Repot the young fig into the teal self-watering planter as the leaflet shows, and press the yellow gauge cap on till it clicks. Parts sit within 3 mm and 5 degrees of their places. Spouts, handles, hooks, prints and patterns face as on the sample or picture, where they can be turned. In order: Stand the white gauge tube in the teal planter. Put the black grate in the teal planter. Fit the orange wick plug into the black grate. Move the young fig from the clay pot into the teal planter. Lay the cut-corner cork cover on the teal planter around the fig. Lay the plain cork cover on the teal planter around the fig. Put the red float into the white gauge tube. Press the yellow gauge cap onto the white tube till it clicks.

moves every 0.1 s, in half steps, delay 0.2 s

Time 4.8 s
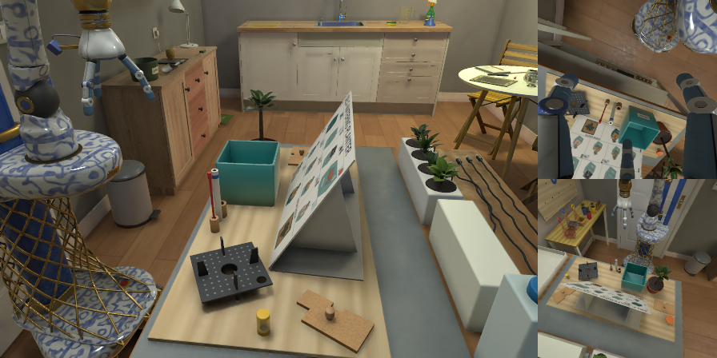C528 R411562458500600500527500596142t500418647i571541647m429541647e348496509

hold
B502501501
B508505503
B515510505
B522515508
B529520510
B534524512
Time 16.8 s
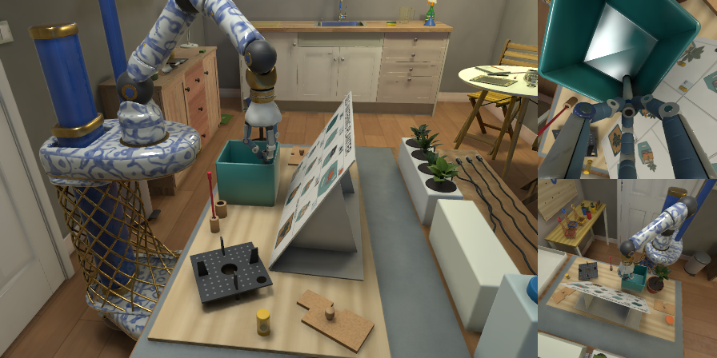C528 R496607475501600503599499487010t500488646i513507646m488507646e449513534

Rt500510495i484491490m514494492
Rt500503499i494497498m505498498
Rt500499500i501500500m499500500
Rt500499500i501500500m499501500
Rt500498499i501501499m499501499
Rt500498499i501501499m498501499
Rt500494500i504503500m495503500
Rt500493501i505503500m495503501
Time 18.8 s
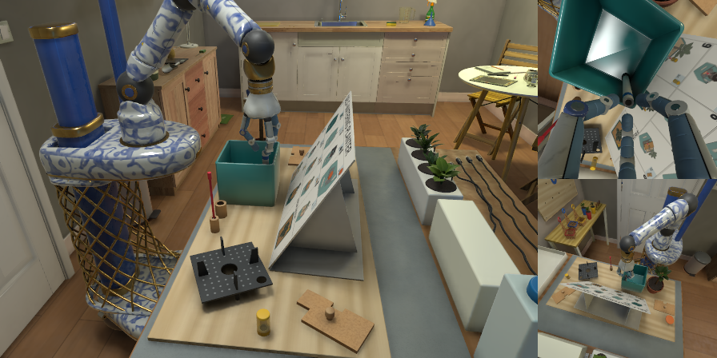C528 R496600475504600505598497478028t500478647i519511646m481511646e446512534

R491498433519564488500e515522454
R491504420519566488500e515526442
R488510410521564489500e515532431
R486514405522562491500
R486520405522562491500
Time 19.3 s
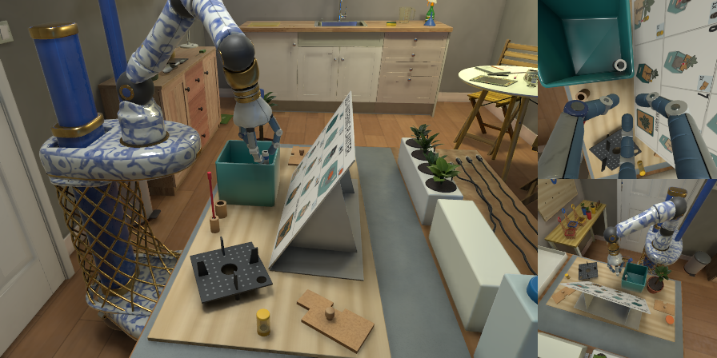C528 R494599458520597514569496428028t500478647i519511646m481511646e448515523

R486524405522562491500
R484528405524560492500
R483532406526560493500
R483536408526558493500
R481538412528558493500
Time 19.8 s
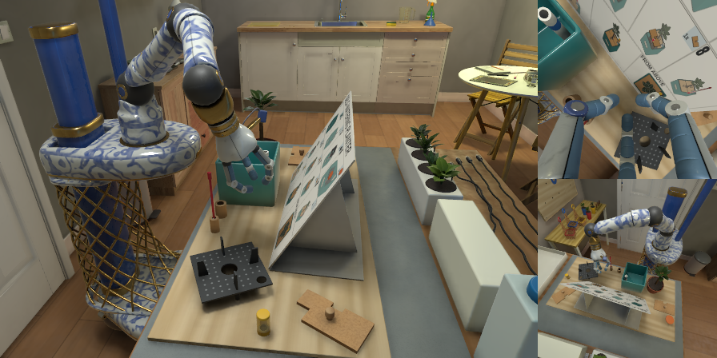C528 R490605432536591519518513403028t500478647i519511646m481511646e449529500

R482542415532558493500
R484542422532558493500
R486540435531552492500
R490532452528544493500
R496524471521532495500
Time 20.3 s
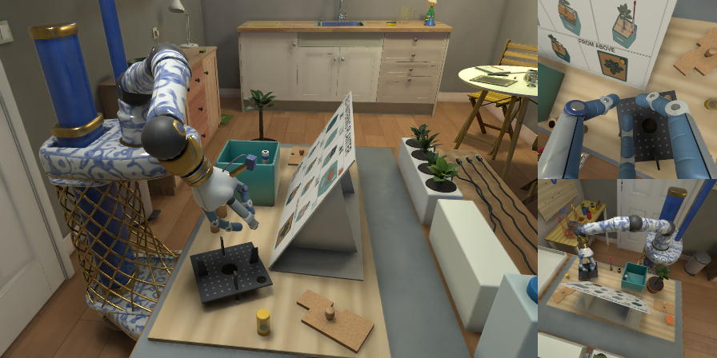C528 R485616410552583521468542415028t500478647i519511646m481511646e440548478

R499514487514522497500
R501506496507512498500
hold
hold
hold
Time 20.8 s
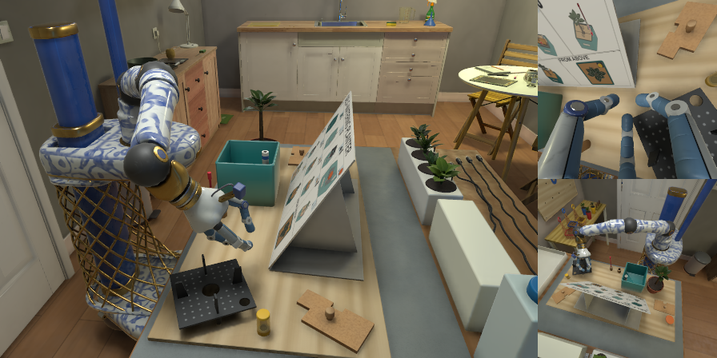C528 R485620404559578521452555431028t500478647i519511646m481511646e434557470

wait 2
R500484500
R500468500
R499464502e501490503
R500470500e501494503
R500482500
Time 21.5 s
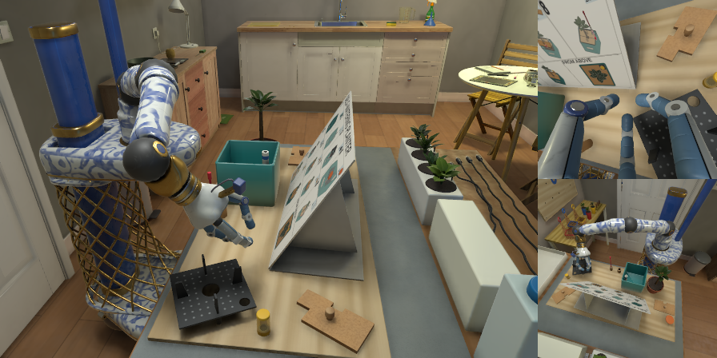C528 R485617404560578520452555431028t500478647i519511646m481511646e434555471

hold
hold
hold
B500497500
B500488500
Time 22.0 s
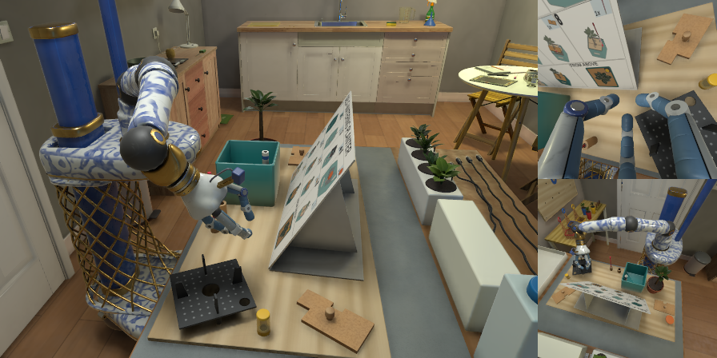C528 R485613404560578520452555431028t500478647i519511646m481511646e434554471

R501500498 B500476501
B500467501
B500464501
B499468500
B499477500
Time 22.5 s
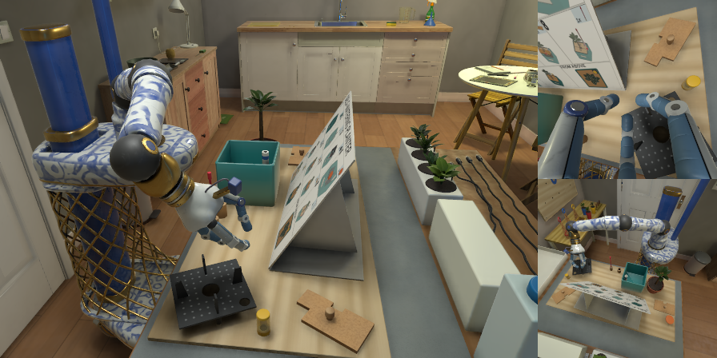C528 R483613393559578520452555431028t500478647i519511646m481511646e433554462

B500488500
hold
hold
hold
hold
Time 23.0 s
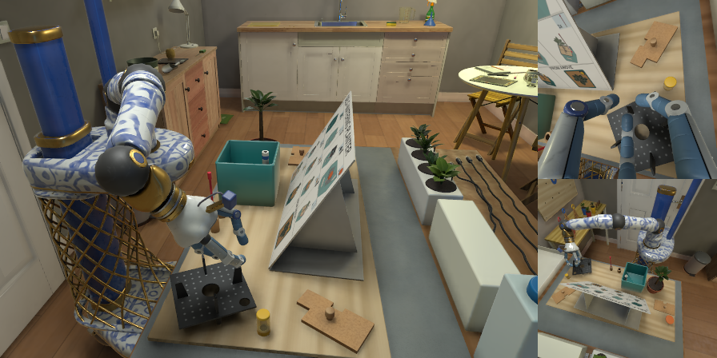C528 R482613385559578521452555431028t500478647i519511646m481511646e432554452

hold
hold
R492506505
R483516511
R477524515
R476528519500498500500
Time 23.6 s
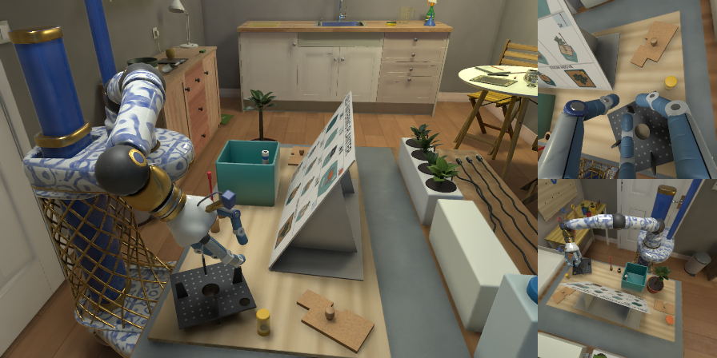C528 R482613385560578520452555431028t500478647i519511646m481511646e432553452

R482526515
R490520509
R496512505
hold
hold
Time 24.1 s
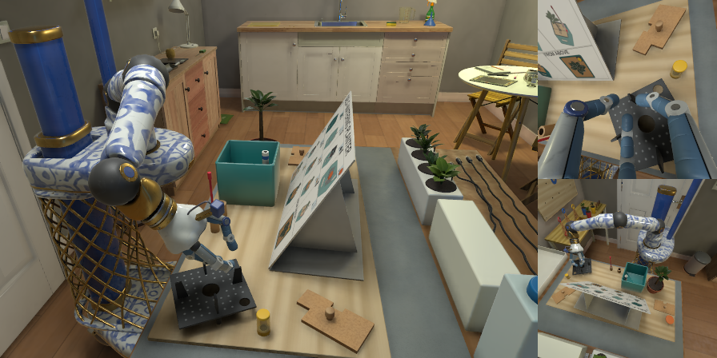C528 R477620389560577521453555431028t500478647i519511646m481511646e434550455

hold
R506512502
R511526504
R513532505
R513532505
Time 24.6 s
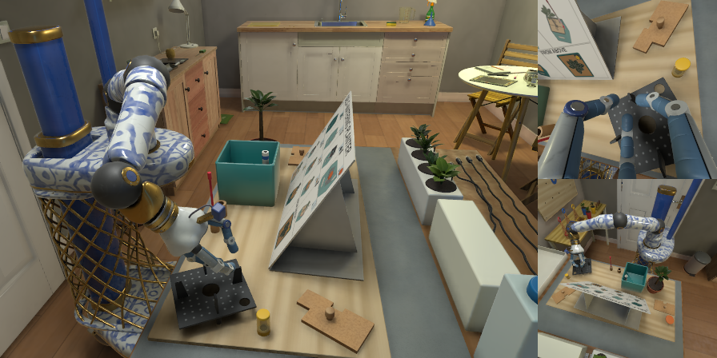C528 R477622390559578521453555431028t500478647i519511646m481511646e434551455

R511528504
R509524503
R506514502
hold
hold
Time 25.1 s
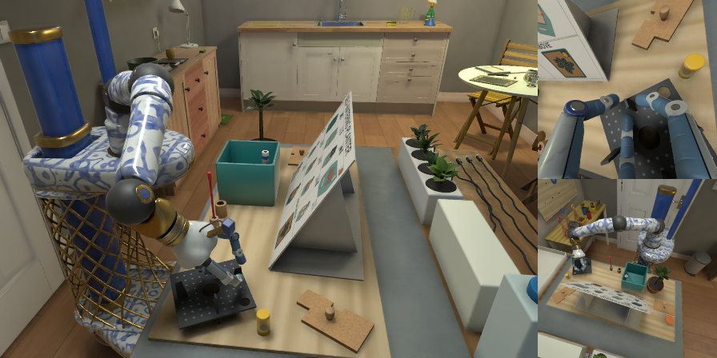C528 R480630391559578521453555431028t500478647i519511646m481511646e436554454

Rt500503500i498499500m502499500
Rt500505500i496498500m504498500
hold
Rt500505500i496498500m504498500
Rt500505500i496498500m504498500
Rt500505500i496498500m504498500
Rt500505500i496498500m504498500
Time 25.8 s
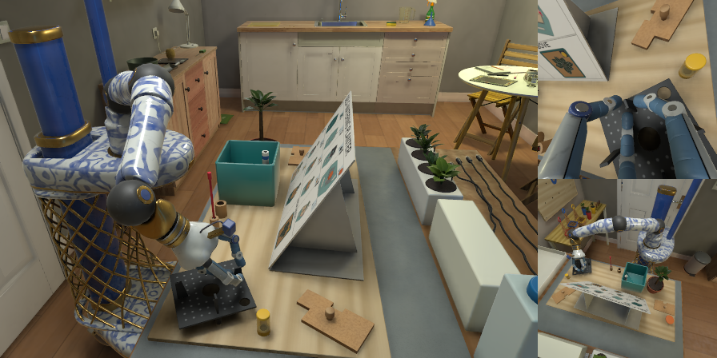C528 R481630391559578521453555431019t500483647i516509646m484509646e436555454

Rt500505500i496498500m504498500
Rt500505500i496498500m504497500
Rt500505500i496497500m504497500
Rt500499500i501500500m504497500
Ri501500499m505498500
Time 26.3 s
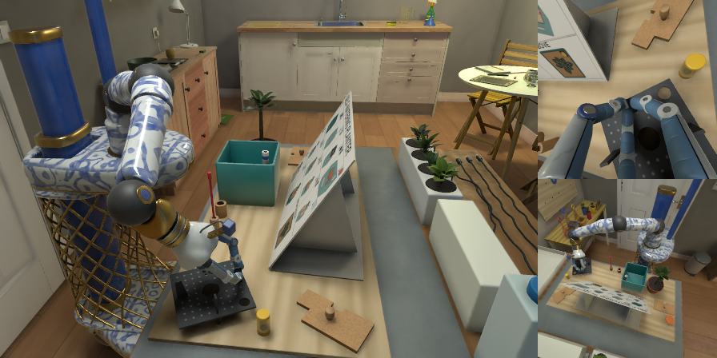C528 R481630391559578521453555431007t500491647i511507647m490506647e436555454

Rt500501499i498499499m503499500
Rt500512494i485492492m512494492
Rt500521488i474485483m522488482
Rt500526483i468482474m529484473
hold
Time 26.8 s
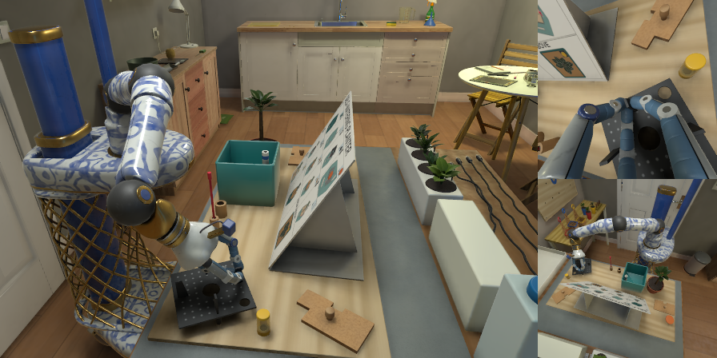C528 R480630391559578521453555431002t500492646i511506647m494503647e436555454

Ri470482475m527484475
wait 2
R500486500499500504500
R500470500497500509500
R501458503496500511500
R502450505497500509500
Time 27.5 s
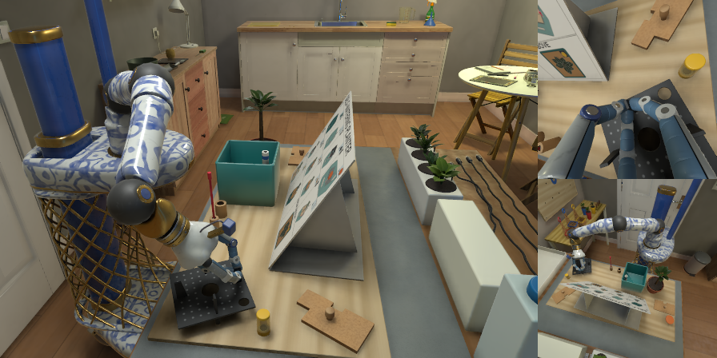C528 R480629391559578520452554430000t500494645i509506646m495503646e436554455

R501438509498504506500e513466522
R498430516501506503500e510456529
R499424532502508501500
R499420544502508501500
R500420558502510501500
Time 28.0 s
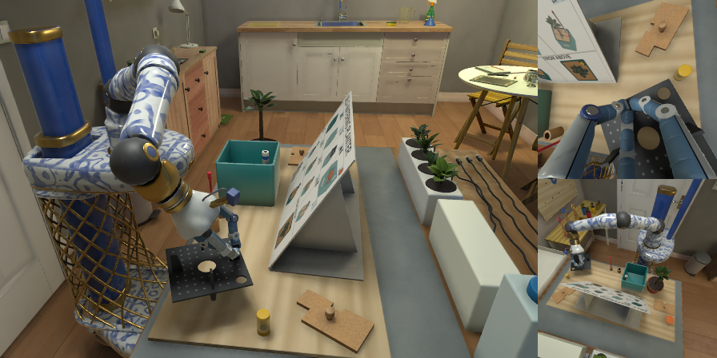C528 R480617392554583518448549430000t500494645i509506646m495503646e439544461

R502424563503512499500
R502432569504512500500
R503436573504510501500
R505442579501510503500e488438585
R506448581502512501500e483442587
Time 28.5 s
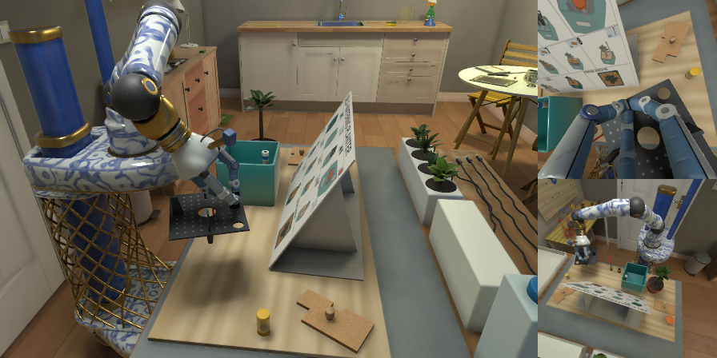C528 R481594408556582513441551438000t500494645i509506646m495503646e439523479

R509454586502512501500
R510460589502510501500
R511468591502510501500
R512476594501510503500
R513484597499510502500
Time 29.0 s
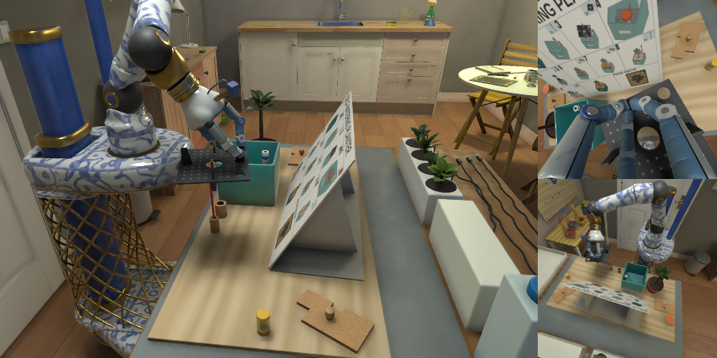C528 R483580431558581507434551445000t500494645i509506646m495503646e432506503

R513492597500510500500
R512498596500510500500
R512506596499508502500
R512514596500508500500
R513518592500508500500
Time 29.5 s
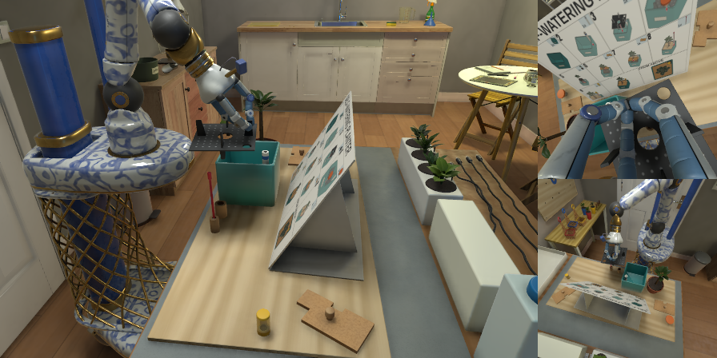C528 R487577457558581501429551452000t500494645i509506646m495503646e407495518

R512520588498508499500
R512524583499508497500
R509524569501506498500
R506522553500506500500
R505518538500504500500
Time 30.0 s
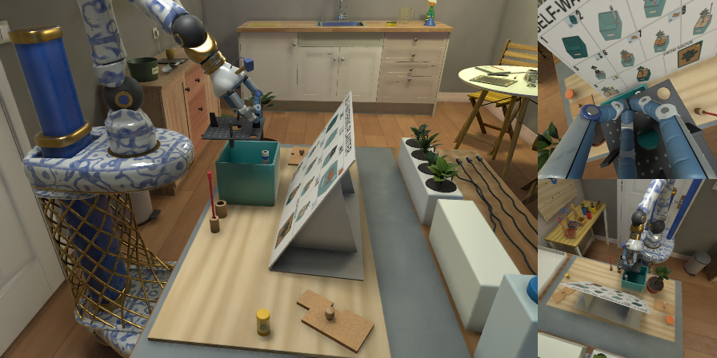C528 R491583481559581495426551457000t500494645i509506646m495503646e388495515

R506514525501504498500
R502508511
hold
hold
hold
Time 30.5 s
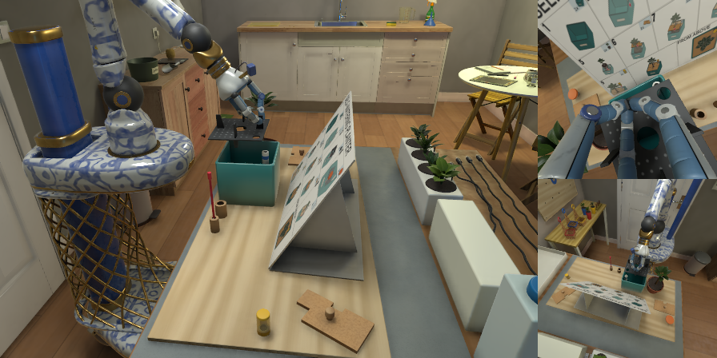C528 R492587491559580492425552460000t500494645i509506646m495503646e389494517

R509510499498500499500
R520522499497498497500
R523528500495498496500
R520528499495498496500
R513526500
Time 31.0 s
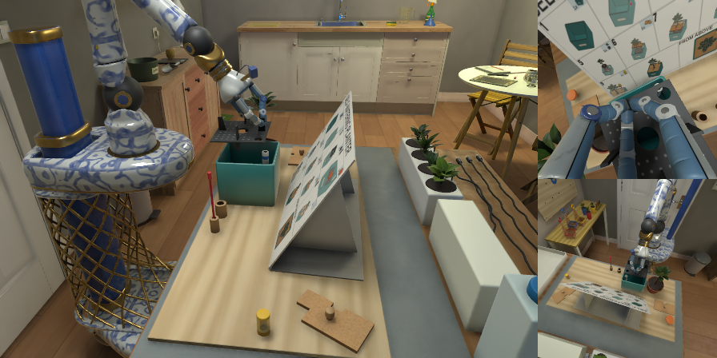C528 R494589490560579492426552459000t500494645i509506646m495503646e392494517

R506524500
R501524498
R501524498
R500534500e543506533
R500546500
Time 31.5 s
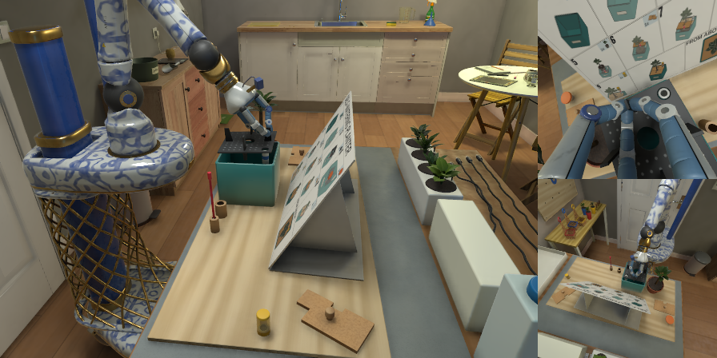C528 R497597490562578491427553457000t500494645i509506646m495503646e402495520

R502552501
R501558498
R501558498
R500556500
R498556499
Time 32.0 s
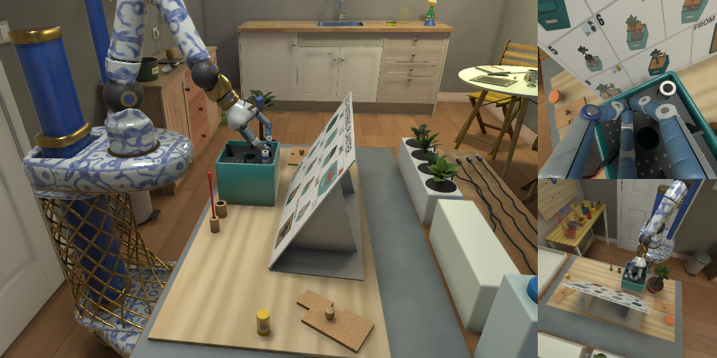C528 R498609490562578491427553457000t500494645i509506646m495503646e419499531

R498556499
R500546500
R500532500
R500524500
R500520500
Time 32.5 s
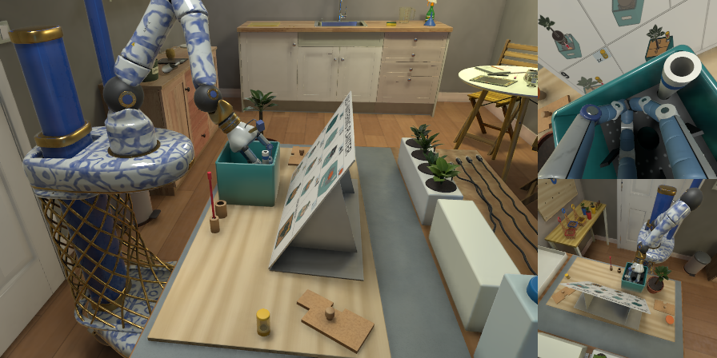C528 R498624490562578491427553457000t500494645i509506646m495503646e439510540

R500512500
hold
hold
hold
Rt500512493i484490490m515492490
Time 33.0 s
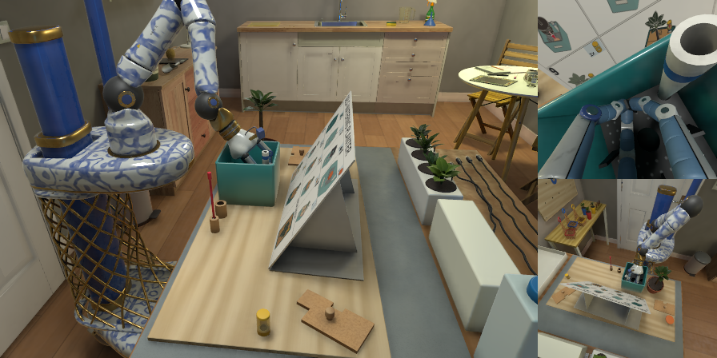C528 R498628490562578491427553457000t500494646i509506646m495503645e444514541

Rt500500501i499500500m501500500
Rt500499500i501500500m499500500
Rt500499500i501501500m499501500
Rt500499499i501501499m499501499
Rt500498499i501501499m498501499
Rt500495500i503502500m496503500
Rt500494500m496503500
Ri502501500m496503501
Ri500499500
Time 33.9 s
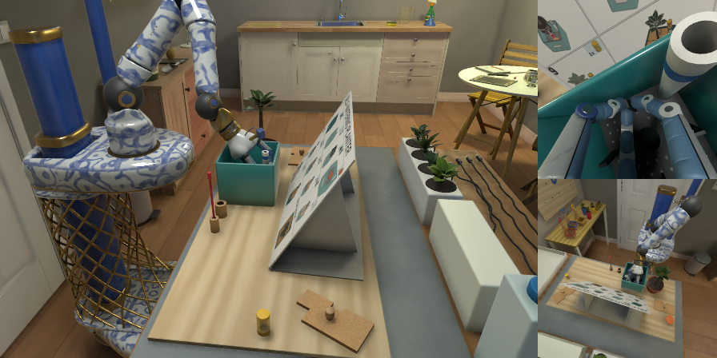C528 R498629490562578491427553457009t500488646i513508647m490505646e444514541

Ri499499500
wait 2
R502480501
R502460501
R500448500t500499501
R500444500t500499501
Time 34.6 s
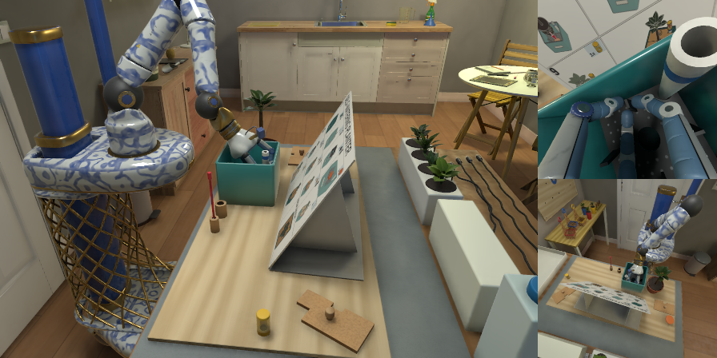C528 R498627490562578491427553457013t500486646i514508647m487507646e442512541

R492454505506500507500
R481470510512498513500
R472492513515498518500e462480469
R468508518515498523500e486494491
R485500518513498528500e502502507
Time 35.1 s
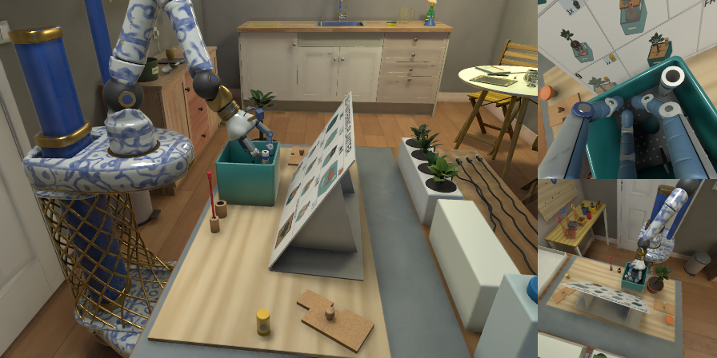C528 R496615492558581495425552459014t500485647i514508647m487507646e424500531

R508482507508498531500
R534456493502498530500
R557434485497500531500
R569416481494500528500
R573410480493500525500
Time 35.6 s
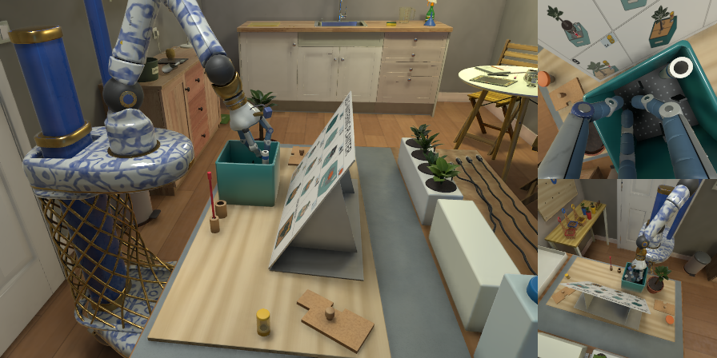C528 R493613495540592504416538462014t500485647i514508647m487507646e425501535

R566416482495500519500
R554428486496500516500
R540446489497498509500
R526466493498498506500
R514482497
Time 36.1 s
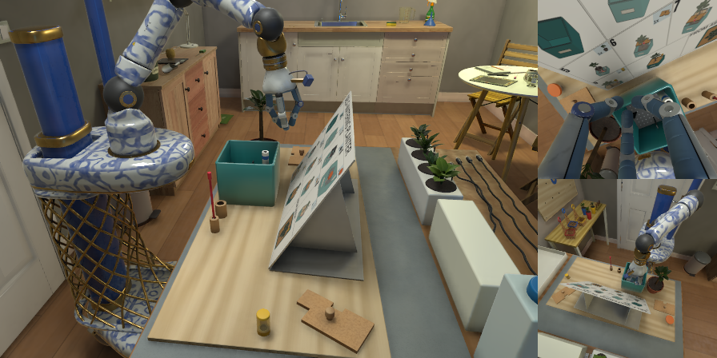C528 R512588489516599498409514460014t500485647i514508647m487507646e440511541

hold
hold
hold
B500503500
B500511500
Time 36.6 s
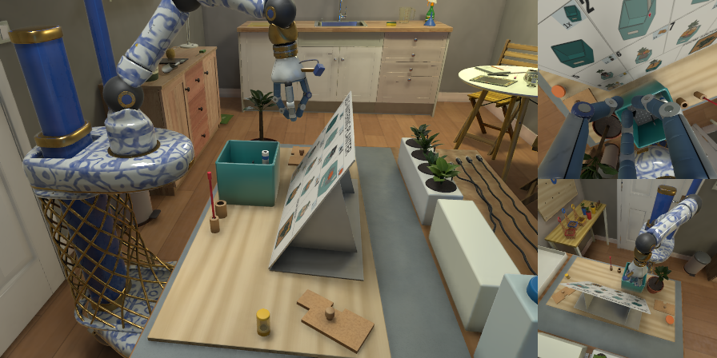C528 R515584488513599497409511460014t500485647i514508647m487507646e443513540

B500522500
B500532500
B500539500
B500543501
R499500502 B500543501
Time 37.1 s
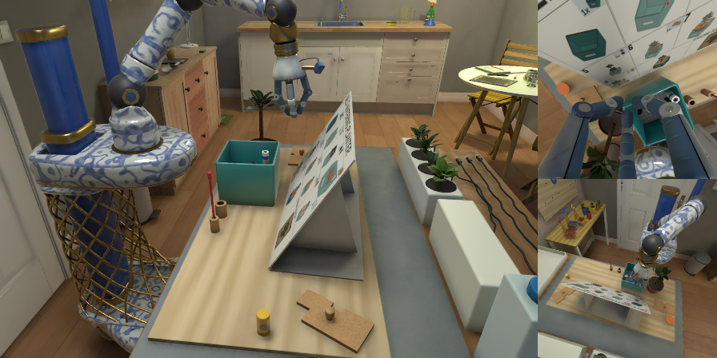C528 R516584496513599498409511460014t500485647i514508647m487507646e444513548

B500541500
B500535500
B500526500
B500515500
hold
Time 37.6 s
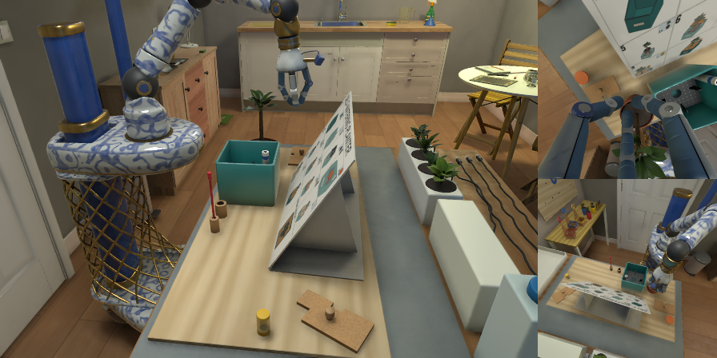C528 R519584519513599497409511459014t500485647i514508647m487507646e447513571

hold
hold
hold
hold
hold
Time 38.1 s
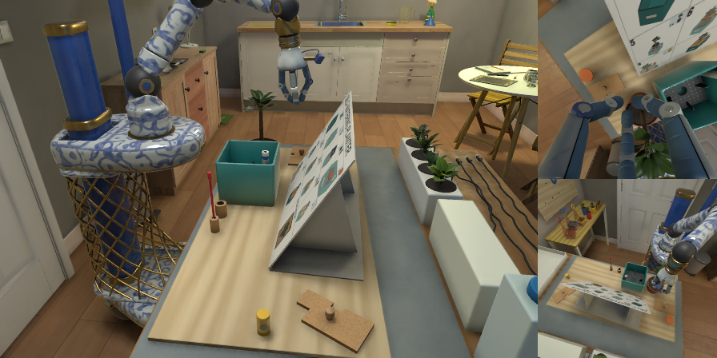C528 R520584522513599498409511459014t500485647i514508647m487507646e448513574

R511506510499494502500t500498500i501501500m498501500
R523514524497484503500t500493500i506503500m494504500
R538526535496474505500t500487500i511506500m489507500
R549536546495466507500t500484500i514508500m485509500
R556550555495458507500t500482500i516510500m484509500
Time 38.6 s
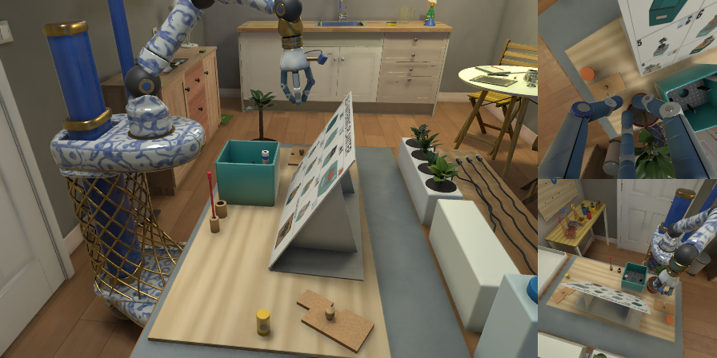C528 R521585524513599498411510456016t500484647i514508647m486508646e449514575

R559562560495452507500t500486500i513508500m487507500
R556570561496448505500
R551576559498446506500
R541582556500448506500m498501500
R536584552502448505500
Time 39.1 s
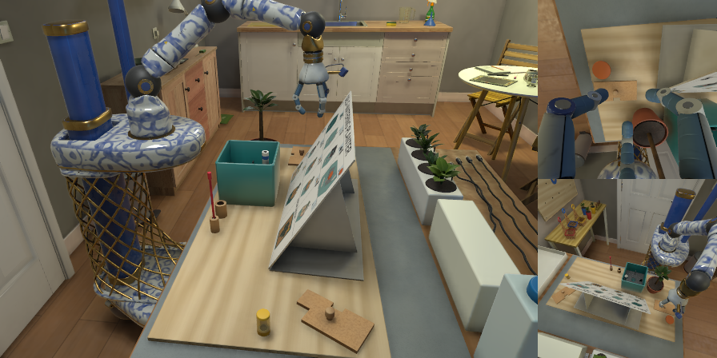C528 R537600540506600497437501422062t500460647i534520647m467519647e461526577

R527576542502454505500
R518566532502460505500
R510548519503470503500
R505532508502480501500
R501516503
